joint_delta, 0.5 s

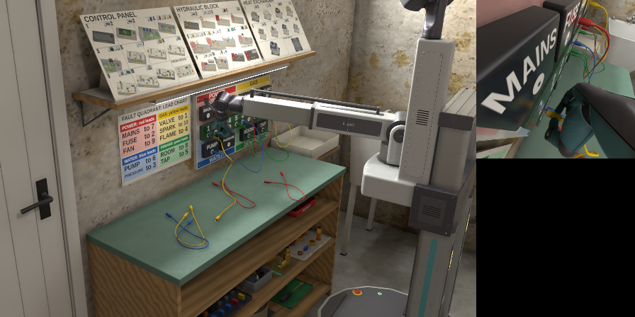R joints -14 93 269 -24 -82 122, 861 134 219, 41 27 -87, -9 -94 -34, 0, tips 19 35 104, 19 59 104, 7 33 77, -8 30 69, -18 31 63. Torso joints 688. Base. Camera -425 2015 1027, 48 -79 -37, -85 -53 2

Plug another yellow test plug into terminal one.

R504500512501501496500t501512493i503487492m499499496r500499497l501500496 B500500500
